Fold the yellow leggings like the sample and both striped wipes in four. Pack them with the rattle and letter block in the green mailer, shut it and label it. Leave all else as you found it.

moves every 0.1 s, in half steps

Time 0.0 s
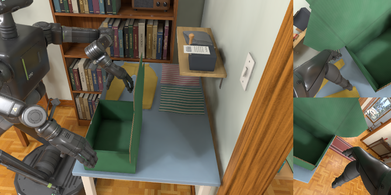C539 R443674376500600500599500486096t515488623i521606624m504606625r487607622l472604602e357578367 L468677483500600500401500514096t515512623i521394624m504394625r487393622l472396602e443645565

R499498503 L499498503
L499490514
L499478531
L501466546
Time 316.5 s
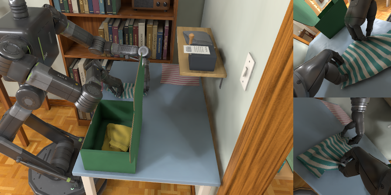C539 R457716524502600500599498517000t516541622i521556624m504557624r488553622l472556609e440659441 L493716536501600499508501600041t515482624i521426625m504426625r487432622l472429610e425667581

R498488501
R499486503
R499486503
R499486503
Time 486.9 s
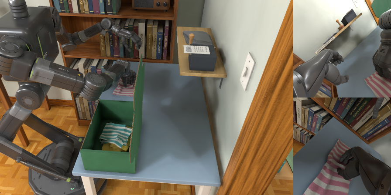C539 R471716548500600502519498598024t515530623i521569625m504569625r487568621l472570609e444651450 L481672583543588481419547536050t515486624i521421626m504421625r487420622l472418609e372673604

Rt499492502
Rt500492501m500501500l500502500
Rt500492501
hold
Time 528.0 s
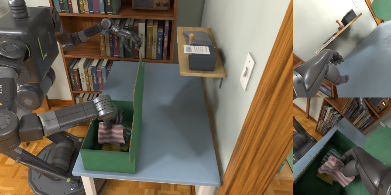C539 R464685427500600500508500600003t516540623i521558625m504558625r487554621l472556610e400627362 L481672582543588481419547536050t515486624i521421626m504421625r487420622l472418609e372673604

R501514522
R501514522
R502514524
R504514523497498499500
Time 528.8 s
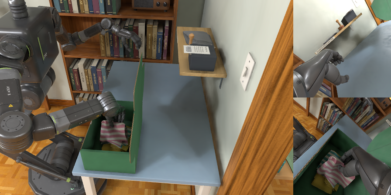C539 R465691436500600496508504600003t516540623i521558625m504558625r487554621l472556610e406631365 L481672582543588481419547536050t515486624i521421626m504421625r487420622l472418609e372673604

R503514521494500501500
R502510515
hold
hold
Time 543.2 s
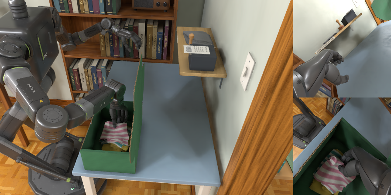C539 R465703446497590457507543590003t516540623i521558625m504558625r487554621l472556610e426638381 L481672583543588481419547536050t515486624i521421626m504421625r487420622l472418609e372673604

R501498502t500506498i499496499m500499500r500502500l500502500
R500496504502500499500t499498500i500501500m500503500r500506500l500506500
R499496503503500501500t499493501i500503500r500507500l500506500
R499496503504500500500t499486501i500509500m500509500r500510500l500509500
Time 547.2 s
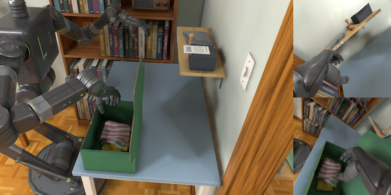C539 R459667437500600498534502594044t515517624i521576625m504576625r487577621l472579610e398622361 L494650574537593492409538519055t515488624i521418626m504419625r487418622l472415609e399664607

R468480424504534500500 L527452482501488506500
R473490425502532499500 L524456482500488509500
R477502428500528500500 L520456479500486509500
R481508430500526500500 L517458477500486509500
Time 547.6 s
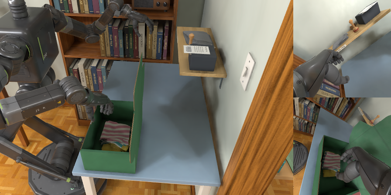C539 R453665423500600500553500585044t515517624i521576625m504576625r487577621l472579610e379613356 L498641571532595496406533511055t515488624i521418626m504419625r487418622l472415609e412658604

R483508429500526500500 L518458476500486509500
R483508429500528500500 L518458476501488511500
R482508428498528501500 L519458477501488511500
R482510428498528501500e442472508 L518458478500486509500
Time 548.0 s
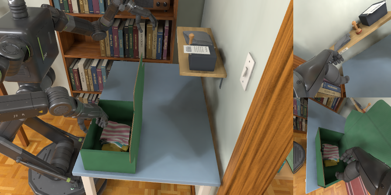C539 R449668406500600500570500571044t515517624i521576625m504576625r487577621l472579610e366605357 L502632565525597500403525501055t515488624i521418626m504419625r487418622l472415609e425651599

R485508433500524500500 L518458478499486510500
R490504458500516500500 L518458478499486510500
R495500482 L518460478500488509500
L511474487501492506500
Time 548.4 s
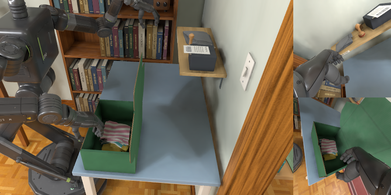C539 R447669399500600500577500564044t515517624i521576625m504576625r487577621l472579610e359602358 L505624561519598501402519493055t515488624i521418626m504419625r487418622l472415609e435643593

hold
hold
hold
hold
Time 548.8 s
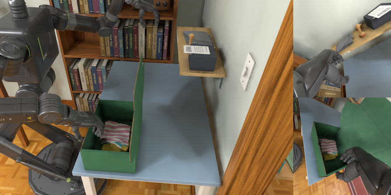C539 R447669399500600500577500564044t515517624i521576625m504576625r487577621l472579610e359602358 L506624561518598502402518492055t515488624i521418626m504419625r487418622l472415609e437641592

hold
R500496504 L501500506
hold
hold
L499500503
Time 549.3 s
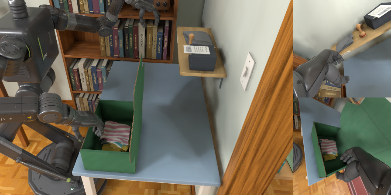C539 R447668399500600500576500564044t515517624i521576625m504576625r487577621l472579610e359602358 L506624561518598502402518492055t515488624i521418626m504419625r487418622l472415609e436641592

hold
hold
R500494500 L499496503
R500482500e500474500 L498482501e500488493
R499464503e503450501 L497462502e500472488
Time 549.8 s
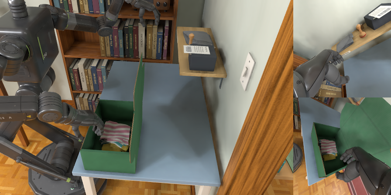C539 R447666399500600500576500564044t515517624i521576625m504576625r487577621l472579610e359601358 L506622561518598502402518492055t515488624i521418626m504419625r487418622l472415609e437641592

R499448503e501436502 L498446501e499456487
R499444503e501440502 L499446503500500500500e499452489
R501446502e500442500 L501450502e500454491
R499454503e503446501 L501456502e498460492
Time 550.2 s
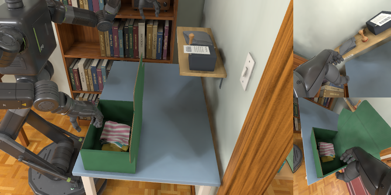C539 R447656399500600500577500564044t515517624i521576625m504576625r487577621l472579610e360589358 L506611561518598502402518492055t515488624i521418626m504419625r487418622l472415609e437631589

R499458503e503448501 L502462503e496462493
R501468502e506450499 L500470504e493470495
Re506468499 L499486503e495486496
hold
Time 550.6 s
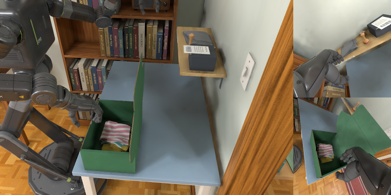C539 R448651399500600500576500564044t515517624i521576625m504576625r487577621l472579610e361579358 L506606561518598502402518492055t515488624i521418626m504419625r487418622l472415609e436625588

hold
hold
hold
hold
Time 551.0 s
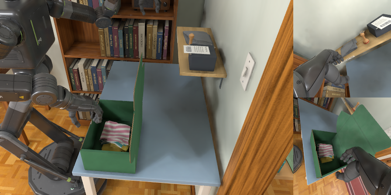C539 R448651399500600500576500564044t515517624i521576625m504576625r487577621l472579610e361579358 L506607561518598502402518492055t515488624i521418626m504419625r487418622l472415609e436626588

B502495496
B507484486
B514470473
R503504489 B519460463
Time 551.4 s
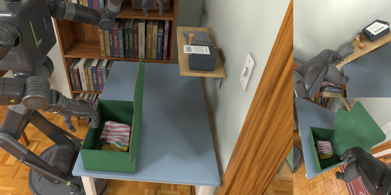C539 R445650388500600499580500560044t515517624i521576625m504576625r487577621l472579610e358579352 L512607547519598500402519497055t515488624i521418626m504419625r487418622l472415609e442626579

B520455460
B518459464
B514469473
B507484485
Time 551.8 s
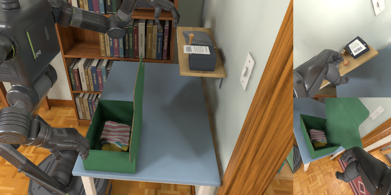C539 R443652361500600501585500552044t515517624i521576625m504576625r487577621l472579610e351579337 L525607512518598500402518507055t515488624i521418626m504419625r487418622l472415609e459626554

hold
hold
hold
hold
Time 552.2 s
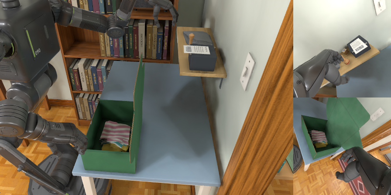C539 R441650366500600499585500552044t515517624i521576625m504576625r487577621l472579610e350579336 L524607517518598498402518507055t515488624i521418626m504419625r487418622l472415609e459626553

hold
hold
hold
hold
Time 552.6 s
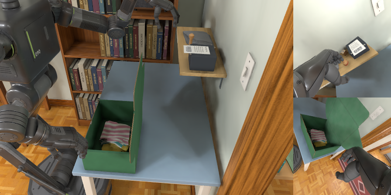C539 R442651363500600500585500552044t515517624i521576625m504576625r487577621l472579610e350579336 L524607514518598499402518507055t515488624i521418626m504419625r487418622l472415609e459626552

L498498508
hold
Lt500498500i500501500m500501500r500501500l500501500
L514500504t500496500r500502500l500503500
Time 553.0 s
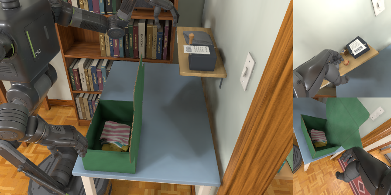C539 R442651364500600500585500552044t515517624i521576625m504576625r487577621l472579610e350579336 L524607515518598499402518507054t515487624i521418626m504419625r487419622l472416609e459626552

L531500510t500499500r500501500l501500500
L546502515t500498500i500501500m500501500r500501500l500501500
L548502516t501493500i500504500m500502500l500501500
L548504516t500499500i500501500m500501500
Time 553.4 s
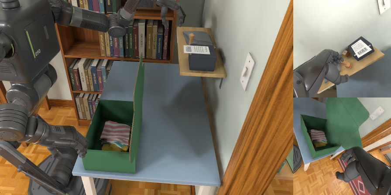C539 R442651364500600500585500552044t515517624i521576625m504576625r487577621l472579610e350579336 L533607517518598499402518507047t515483624i521421626m504421625r488420622l472418609e460624552

L548502516500498500500t500502500i500501500
L548502516
L548500516t500502500
L543504515500500500500
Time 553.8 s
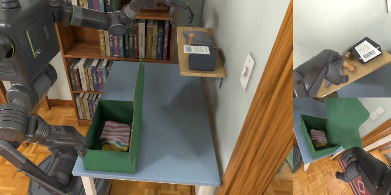C539 R442651364500600500585500552044t515517624i521576625m504576625r487577621l472579610e350579336 L543608520517598499402517506050t515486624i521421626m504421625r488420622l472418609e462620550

L534508511
L528510509
L526510508
L526512508
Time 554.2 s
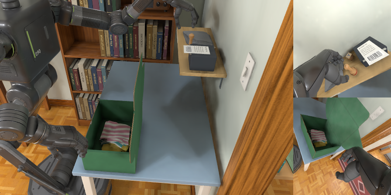C539 R442651364500600500585500552044t515517624i521576625m504576625r487577621l472579610e350579336 L548610521517599499402517506050t515486624i521421626m504421625r488420622l472418609e463618548

L526512506
L527510507
L527510507
L518506508
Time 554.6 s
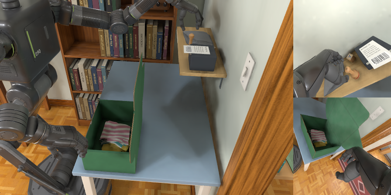C539 R442651364500600500585500552044t515517624i521576625m504576625r487577621l472579610e350579336 L554613522517599499402517506050t515486624i521421626m504421625r488420622l472418609e464617547

L506504503
hold
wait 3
L499498503
L499496503
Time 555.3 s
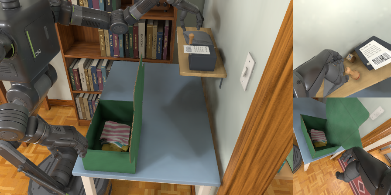C539 R442651364500600500585500552044t515517624i521576625m504576625r487577621l472579610e350579336 L555613523517598499402517506050t515486624i521421626m504421625r488420622l472418609e464617546

hold
hold
L497498502
hold
hold
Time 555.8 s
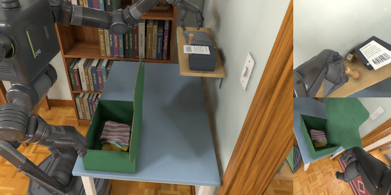C539 R442651364500600500585500552044t515517624i521576625m504576625r487577621l472579610e350579336 L555613522517598499402517506050t515486624i521421626m504421625r488420622l472418609e464617546

L502506503t500497500i500503500m500503500r500504500l500503500
L504514502t500495500m500501500
L504520502t500498500m500502500r500502500l500501500
L502520503t500498500i500502500r500501500l500501500
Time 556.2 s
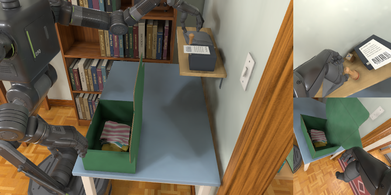C539 R442651364500600500585500552044t515517624i521576625m504576625r487577621l472579610e350579336 L556616522517599499402517506044t515482624i521424626m504423625r488423622l472420609e464618546

L503518505t500499500i500501500m500502500
L505516504t500498500i500503500m500503500r500503500l500502500
L502518503t500498500m500501500l500503500
L499520503t500493499i500505499m500502499
